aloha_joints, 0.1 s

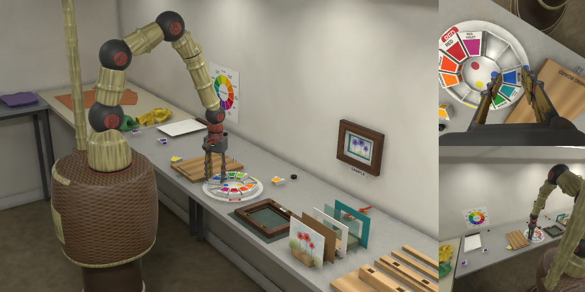R joints -3 13 44 101 0 21 -34, 486 28 862, 0 0 -100, -61 79 0, 49. Torso joints 278. Base. Camera -385 -1808 1846, 40 83 -38, 90 -44 0
[-0.060, 0.230, 0.776, 1.764, -0.001, 0.365, -0.590, 0.37, 0.278, 0.000, 0.000, 0.000]

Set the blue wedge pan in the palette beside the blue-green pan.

[-0.060, 0.228, 0.777, 1.766, -0.001, 0.362, -0.591, 0.47, 0.278, 0.000, 0.000, 0.000]
